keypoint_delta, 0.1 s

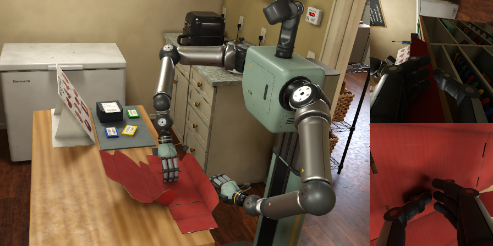R 14 940 1352, 17 88 -45, 31 -48 -82, 1, tips 0 -8 143, 23 10 147, 0 10 147, -23 10 146. L 193 936 1331, -58 20 79, 12 98 -16, 4, tips 0 11 145, 23 -10 147, 0 -10 147, -23 -7 146. Base. Camera 1821, 4 45 89, 100 -9 0

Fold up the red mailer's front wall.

R502509501492513524508489481t500473507i500500500m500500500r500500500 L474453499512549482505544493t500500500i500500500m500500500r500494501 B500500500
